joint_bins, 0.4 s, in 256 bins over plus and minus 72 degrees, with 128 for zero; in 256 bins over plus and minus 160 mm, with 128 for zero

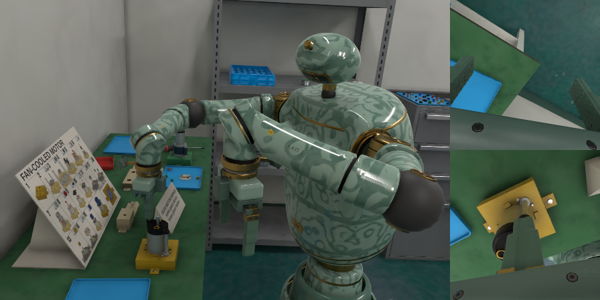R joints 99 19 -90 77 -127 107 55, 581 -87 125, 0 -1 -100, -52 -85 0, 0. L joints 117 58 -86 108 148 -129 98, 480 287 269, 0 0 -100, 0 100 0, 110. Torso joints 233. Base. Camera 749 907 672, -34 -88 -33, -94 34 5

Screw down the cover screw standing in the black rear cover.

133 128 120 127 139 121 43 0 128 128 128 128 128 128 128 255 128 128 128 128
